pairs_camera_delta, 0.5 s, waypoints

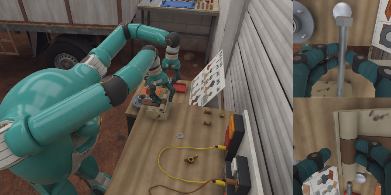R 84 10 993, 31 80 52, -92 12 37, 34, tips 0 -25 145, 12 26 147, -12 26 147. L 121 -78 1132, 0 80 61, 97 15 -20, 5, tips 0 12 145, 12 -11 146, -12 -11 146. Base. Camera 692, 0 -79 -61

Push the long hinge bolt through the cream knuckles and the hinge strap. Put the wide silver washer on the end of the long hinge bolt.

R: position x=-5 y=-13 z=-16 rotation rx=+1.5 ry=+5.6 rz=+5.7 grip=-5 thumb thumb_x=+0 thumb_y=+1 thumb_z=+0 index index_x=+0 index_y=-5 index_z=-1 middle middle_x=+0 middle_y=-4 middle_z=-1 | L: position x=-2 y=+6 z=-8 rotation rx=+0.0 ry=-0.3 rz=-0.4 grip=-5 thumb thumb_x=+0 thumb_y=-20 thumb_z=-10 index index_x=+0 index_y=+18 index_z=-8 middle middle_x=+0 middle_y=+18 middle_z=-8 | base forward=-1 left=+0 turn_left=+0.0
